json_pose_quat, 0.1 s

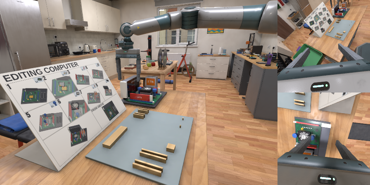R 775 -359 130, 0 0 -100, 97 -23 0, 110. L 555 482 329, 48 -62 -62, -86 -47 -19, 128. Base. Camera 552 478 337, 19 -93 -32, -98 -19 -3
{"right": {"position": [0.775, -0.359, 0.130], "rotation": [0.000, -0.784, -0.621, -0.002], "gripper": 0.110}, "left": {"position": [0.555, 0.482, 0.329], "rotation": [0.143, 0.751, -0.494, 0.414], "gripper": 0.128}, "base": [0.000, 0.000, 0.000]}

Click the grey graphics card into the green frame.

{"right": {"position": [0.769, -0.358, 0.180], "rotation": [-0.016, -0.783, -0.621, -0.016]}}
